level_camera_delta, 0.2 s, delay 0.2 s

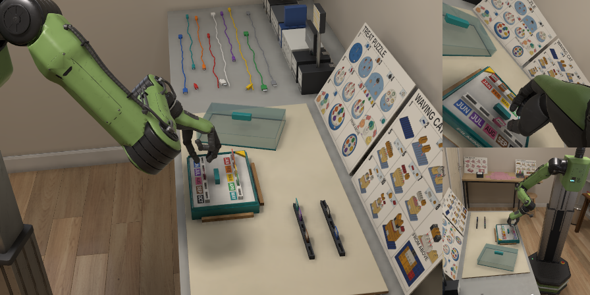R -91 857 1246, 8 97 -23, 99 -5 16, 16, tips 15 31 125, 23 62 125, 6 62 125, -10 40 66. Base. Camera 1789, -3 55 83, 100 5 0

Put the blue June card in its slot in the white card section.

R501497500500500500501t500499500i500500500m500500500r500500499 B500500500
